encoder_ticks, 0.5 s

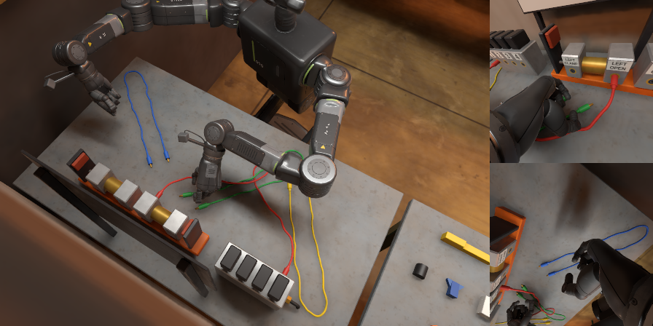R joints 100 39 -74 62 -72 101 -66, 588 -202 983, -11 87 -47, -2 -48 -88, 15, tips 18 26 106, 17 68 108, 6 43 74, -10 40 66, -21 39 60. L joints 101 35 -95 112 -132 94 -42, 561 132 893, 34 -26 -90, -60 -80 0, 15, tips 17 -26 106, 17 -68 107, 6 -44 74, -10 -40 66, -21 -39 59. Torso joints 198. Base. Camera 748 528 1943, -32 -30 -90, -72 69 2
3190,2491,1211,2752,1231,3201,1301,15,18,26,106,17,68,108,6,43,74,-10,40,66,-21,39,60,3196,2451,972,3324,543,3119,1568,15,17,-26,106,17,-68,107,6,-44,74,-10,-40,66,-21,-39,59,198,0,0,2048

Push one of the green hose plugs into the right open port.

3190,2492,1211,2753,1231,3201,1302,15,18,26,106,17,68,108,6,44,74,-10,40,66,-21,39,60,3148,2379,946,3241,504,3133,1634,0,18,-42,100,20,-53,101,6,-43,71,-10,-40,63,-21,-39,57,198,0,0,2048
